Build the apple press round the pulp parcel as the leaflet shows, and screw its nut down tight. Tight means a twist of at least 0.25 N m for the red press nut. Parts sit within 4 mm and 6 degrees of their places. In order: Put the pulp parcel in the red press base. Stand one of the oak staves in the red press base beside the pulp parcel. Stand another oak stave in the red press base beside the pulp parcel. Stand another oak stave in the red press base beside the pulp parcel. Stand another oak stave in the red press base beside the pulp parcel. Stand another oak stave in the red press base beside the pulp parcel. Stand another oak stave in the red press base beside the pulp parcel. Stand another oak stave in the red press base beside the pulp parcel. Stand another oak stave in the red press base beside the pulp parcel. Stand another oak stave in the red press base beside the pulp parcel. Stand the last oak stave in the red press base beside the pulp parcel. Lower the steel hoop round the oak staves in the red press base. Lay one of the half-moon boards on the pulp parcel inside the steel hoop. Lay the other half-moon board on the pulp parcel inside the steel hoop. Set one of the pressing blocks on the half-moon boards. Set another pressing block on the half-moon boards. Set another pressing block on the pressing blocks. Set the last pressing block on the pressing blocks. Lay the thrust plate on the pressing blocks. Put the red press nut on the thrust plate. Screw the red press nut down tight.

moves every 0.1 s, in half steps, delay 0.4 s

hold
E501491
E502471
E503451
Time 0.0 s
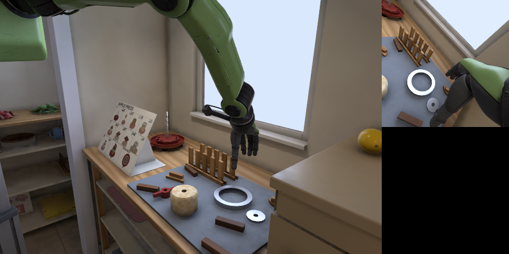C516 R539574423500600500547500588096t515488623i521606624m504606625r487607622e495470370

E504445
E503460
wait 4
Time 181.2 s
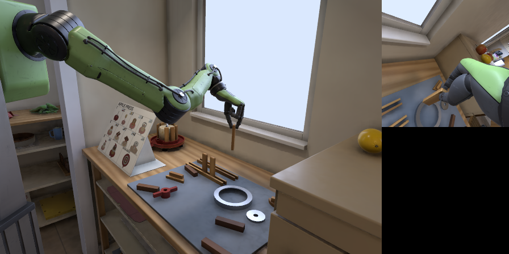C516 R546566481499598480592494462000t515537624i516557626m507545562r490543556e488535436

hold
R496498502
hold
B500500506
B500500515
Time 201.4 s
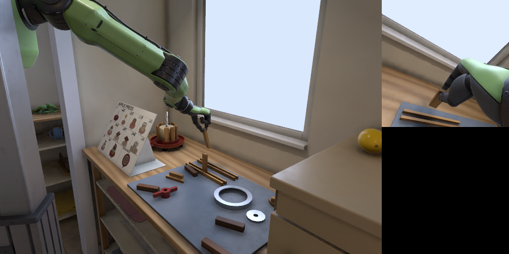C516 R516581523523596516588473540000t516537624i517557625m507545563r490543556e486513437

hold
B500500497
B500500486
B500500470
R501500497 B500500460
B500500464
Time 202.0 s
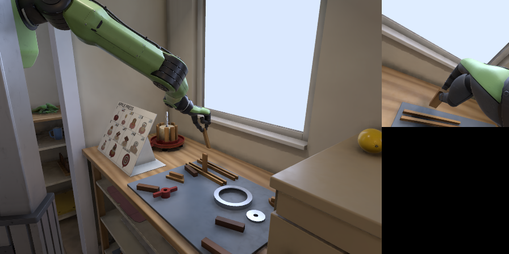C516 R516581523523596516588473540000t516537624i517557625m507545563r490543556e486513437

R501498497 B500500479
R498498501
R496498505
hold
hold
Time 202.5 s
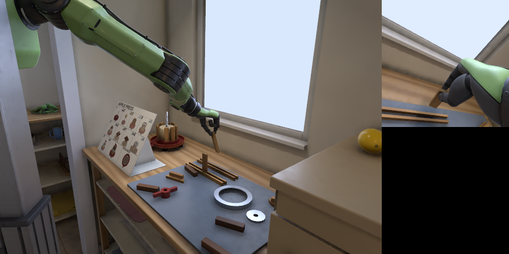C516 R526582509524596514591473531000t516537624i517557625m507545563r490543556e487513426

hold
R471486532498500501500t503511497i501489496
R444470567498498504500
R427462585497498507500
R428462582497496507500
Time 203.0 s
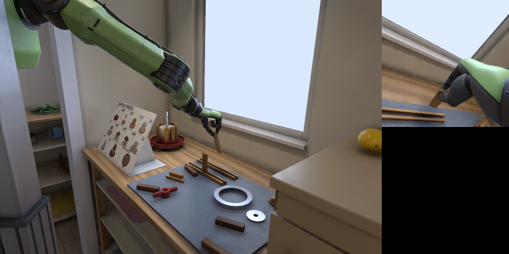C516 R527581508524596514591473530000t516537624i517557625m507545563r490543556e488513425

R426462581497492509500
R430466578498490511500
R429472581497488514500
R429476584497486514500t500511496
R427480585497482514500
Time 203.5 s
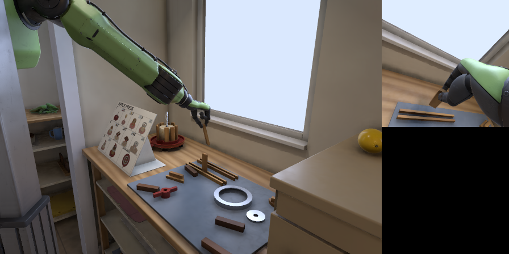C516 R514575522520597512592477532000t517537624i516557625m507545563r490543556e481523434

R427484585499480513500
R429490584499478513500
R429494584501476512500
R428500587502474511500
R428506589502474511500
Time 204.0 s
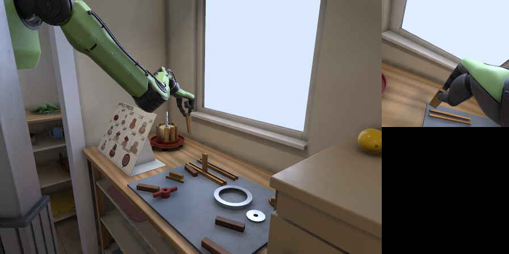C516 R495568543508599511589488543000t517537624i516557625m507545563r490543556e468532453

R428512587503472508500
R429518584503470505500
R432534579505472504500
R440552569505474504500
R461576546505482504500
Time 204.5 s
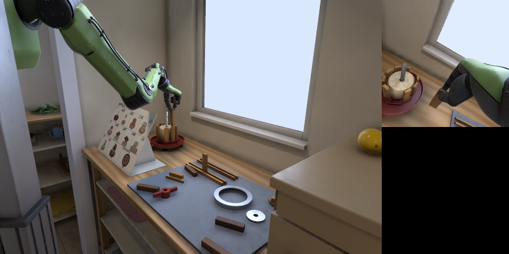C516 R476567565496599511579497562000t516537624i516557625m507545563r490543556e453533471

R485590524504490502500
R503584508504496502500
R508564502
R507536500
hold
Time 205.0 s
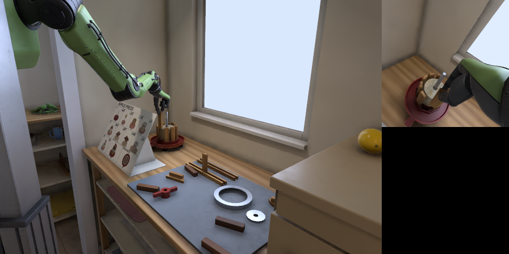C516 R459578584489599512562497578000t516537624i516557625m507545563r490543556e440529485

hold
Rt499511496
hold
hold
R502502499
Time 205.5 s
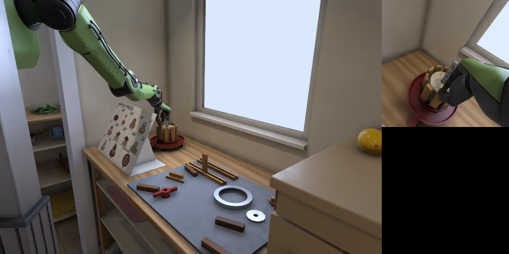C516 R460591586488598513561497579000t516537624i516557625m507545563r490543556e438526489

hold
hold
hold
R499506503500500500500
R497514507500498500500
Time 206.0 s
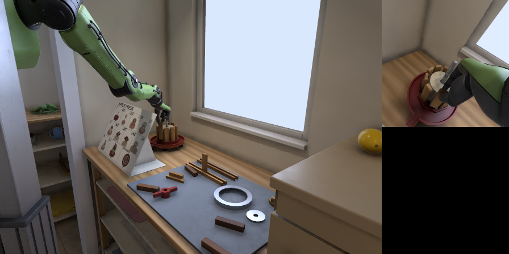C516 R460591585488598513561497579000t515537624i516557625m507545563r490543556e438527489

R497518507
R497520502t502511497
R500520500501500502500
R499518498
R500510500
hold
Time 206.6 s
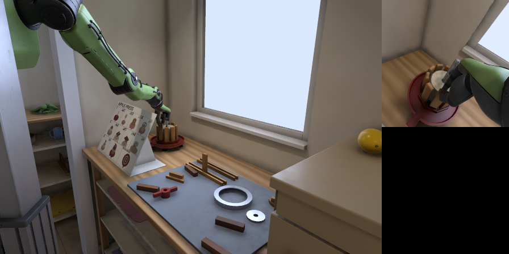C516 R460594586488598513560497580000t515537624i516557625m507545563r490543556e437524491

hold
hold
Rt501508497i501491497
Rt500503499i500497499
Rt500499500i500501500
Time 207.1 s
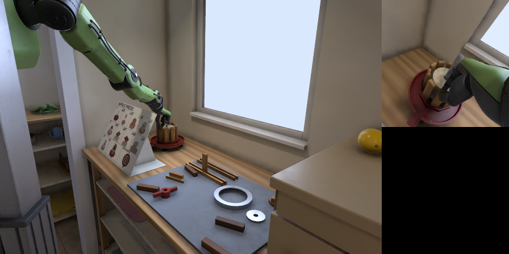C516 R460598586487598513560497580000t515537624i516557625m507545563r490543556e437521494

Rt500498500i500502500
Rt500497500i500503500
Rt500496500i499504500
Rt500496500i499504500m500499505r500498504
Ri499503500m500499504r500499505
Ri500502500m499499507r500499506
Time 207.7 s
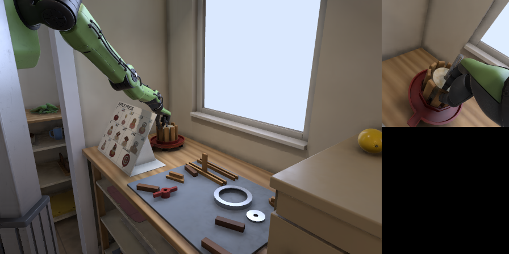C516 R460598586487598513560497580002t515534624i516559625m507545563r490543556e437521494

Rr500499506
R500498500m500501504
R500488500m500501503r500499503
R500476500m500500502
R499460498499502498500m500500502r500500501
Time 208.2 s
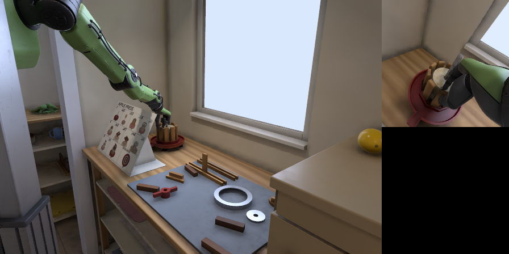C516 R460598586487598513560497580008t515530624i515564625m506543569r490541561e437521494

R499452498m500500502
R499466498m500500502
hold
hold
R499500503
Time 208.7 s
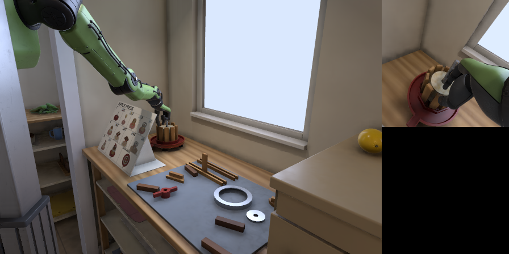C516 R460591586488598513561497579009t515530624i515564625m506544573r490540566e438525491

B500500501
B500500509
B500500522
B500500530
R497500502 B500500524
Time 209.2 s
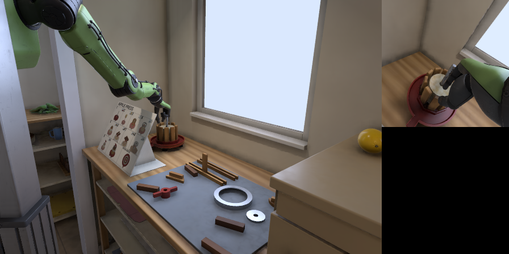C516 R460589586488598513561497579009t515530624i515564625m506544574r490540566e438526489

hold
R503500498
R505500497500500500500
hold
hold
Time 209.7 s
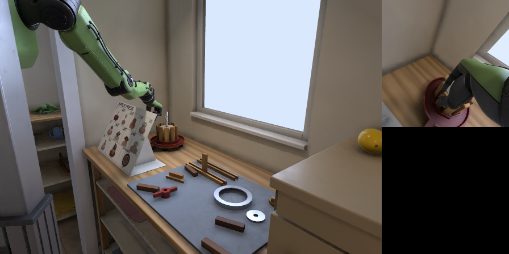C516 R447589592487598512555497583009t515530624i515564625m506544574r490540566e433526493

hold
hold
hold
R533492469501514502500t500497500i499503500
R564484435504526502500
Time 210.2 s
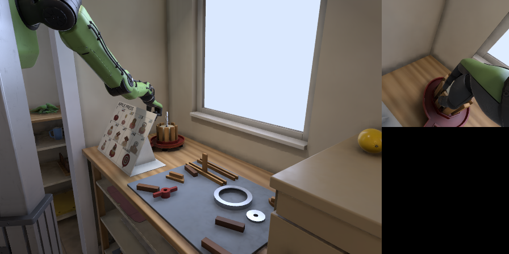C516 R448589592487598512555497583009t515530624i515564625m506544574r490540566e433526493

R575478413505532501500t500497500i500502500
R567474408505530501500i500501500
R560476408506526499500
R556480405505524497500
R558486404507522496500
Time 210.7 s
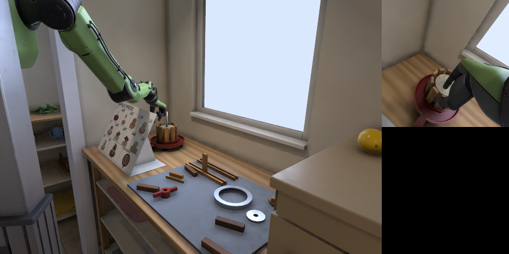C516 R456587584488598515565496576012t515528624i515566625m506544574r490540566e438531486

R561490405507520496500
R563498406508518493500
R564502408508514493500
R564506410509510495500
R564510410509506495500
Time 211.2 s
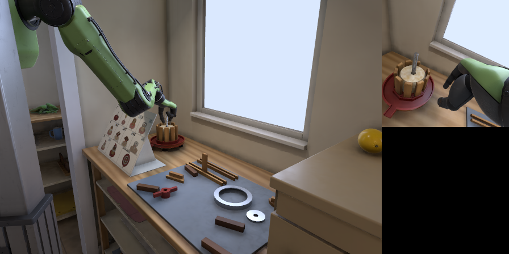C516 R473581560494597524580490559013t515527624i515566625m506544574r490540566e454538461

R565516409508502498500
R565520409505500501500
R564526410504496507500
R563532413502494511500
R563534413497492515500
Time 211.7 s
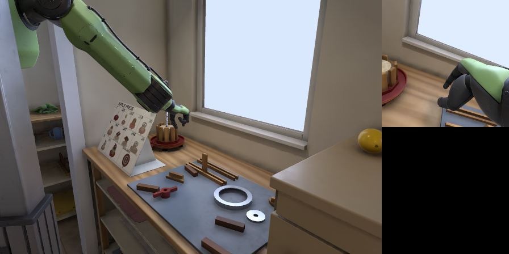C516 R490582537501595531585482550013t515527624i515566625m506544574r490540566e474529438

R565532412494492517500
R567526413491492521500
R565520416490494519500
R541510447492496514500
R513502479
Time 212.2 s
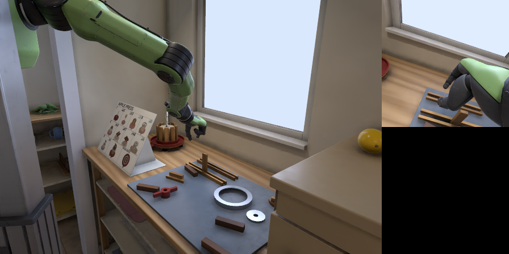C516 R507589514491594532583489554013t515527624i515567625m506544574r490540566e490506425

R499498498
hold
hold
hold
R501520502508500502500
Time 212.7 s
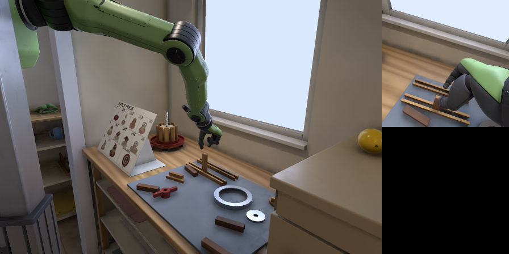C516 R517593500479594526582502557013t515527624i515567625m506544574r490540566e495493426

R500540504516500504500
R499546503515500503500
R498538501510500501500t500503500i500497500
R500530500507500500500t501504499i501495499m500500499
R499524503t500502500i500498500m499500500
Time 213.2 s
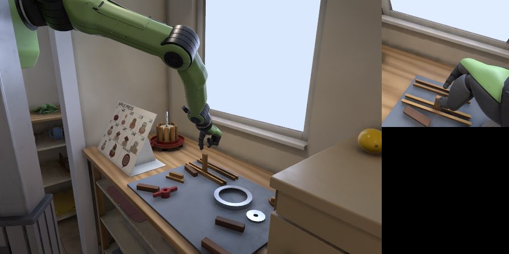C516 R517595501478593530582501557013t515527624i515567625m506544574r490540566e494496425

R499512503502502499500t500503499i500497499m500500499
R500504500t500500501i499501501m500500501
Rt500502499i500497499m501500500
Rt500501501i500499501m500500501
Rt500504500i501495500
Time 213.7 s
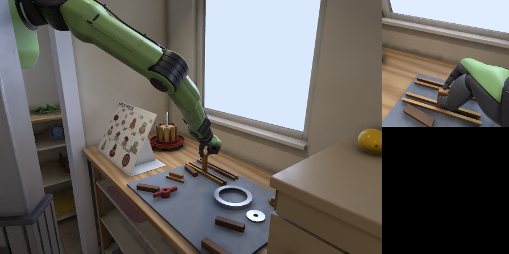C516 R517604501477590537582498557009t515530624i516563625m506544574r490540566e486511421

Rt500503501
Rt500504500i501494500
Rt500504500i500495500
Rt500505500i500495500
Rt500504499i500496499m500500499
Rt501508497i502492496m500500497r500500498
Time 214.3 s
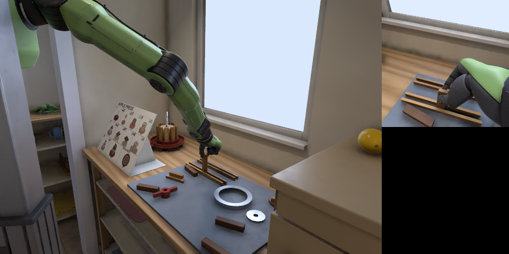C516 R517604501477590537582498557003t515533624i516559626m506544575r490540566e486512421

Rt501511496i502488495r500500497
Rm500500497
Rt501512496m500500497r500500497
Rm500500497r500500497
Rm500500497
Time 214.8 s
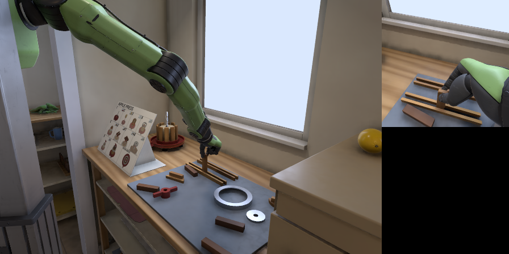C516 R517604501477590537582498557000t515535625i516556626m506544574r490540565e486512421

Rm500500497r500500497
hold
Ri502488496m500500497r500501497
hold
R498500501m500500497r500501498
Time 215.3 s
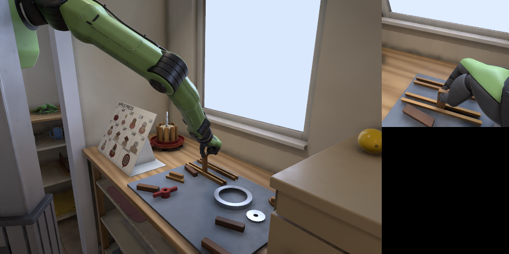C516 R517604501477590537582498557000t515536624i516556625m506544568r490540560e486512421

hold
R498498501
Rm500501498r500502499
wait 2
R501486502498498501500
R504468502497498502500
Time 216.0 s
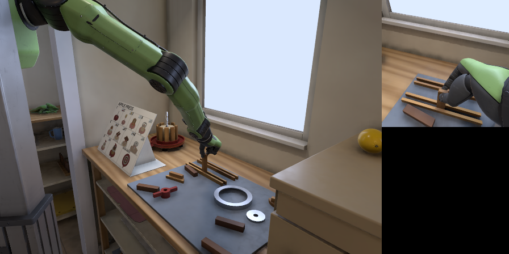C516 R517604501477590537582498557000t515536624i516556626m507544564r490542556e486512421

R508442507493500504500
R512426516490502503500
R510424541491508496500
R503432558497514488500
R502444564505520481500
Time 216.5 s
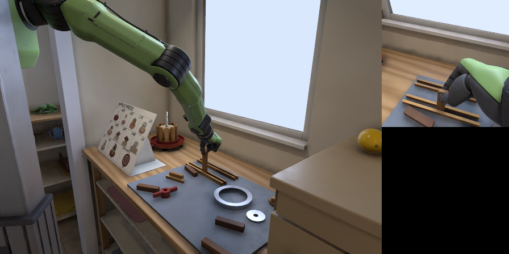C516 R518600502476591535582499558000t515536624i516556626m507545562r490544555e488508421

R503454561512522477500
R506460559514524476500
R509460560513526479500
R509458564513528483500
R511452572511532487500
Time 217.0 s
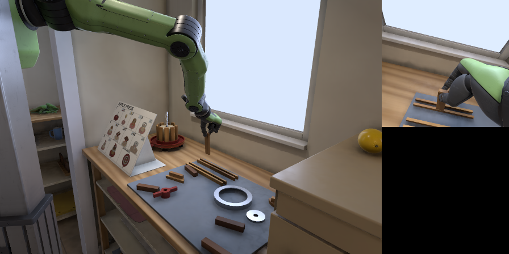C516 R520582514488593536588493548000t515536624i516556626m507545562r490544555e497489432

R514448577508534491500
R516446581507534496500
R521444585504532502500
R528444588502530508500
R530448589498524513500
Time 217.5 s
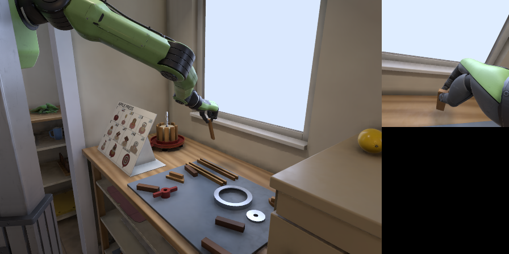C516 R523571530513588545594475522000t515536624i516556626m507545562r490544555e491505434

R530450589497518518500
R520452588494512522500
R510454582492504526500
R502468552494500517500
R502482520
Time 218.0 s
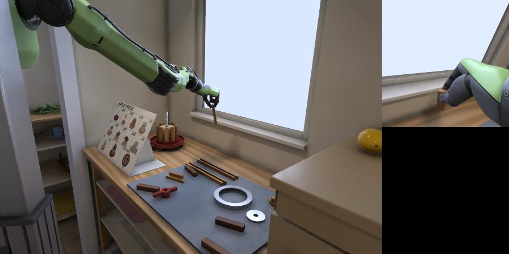C516 R529559553519590540598481497000t515536624i516556626m507545562r490544555e478519458

R503496498
hold
hold
hold
hold
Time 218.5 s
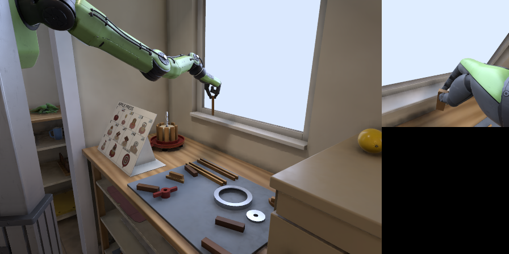C516 R530552567506593535600495495000t515536624i516556626m507545562r490544555e469510484

R500500500500500500500
R500500500
hold
hold
B500500503
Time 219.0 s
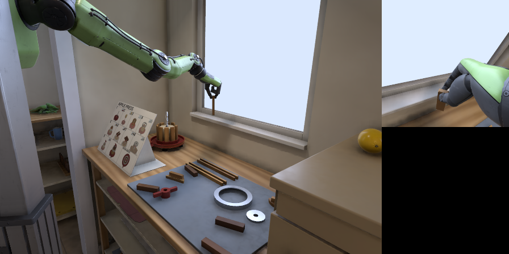C516 R530552567507593536600495495000t515536624i516556626m507545562r490544555e470510483

B500500514
B500500532
R497498502 B500500550
R493498504500500500500 B500500562
R493498503 B500500566
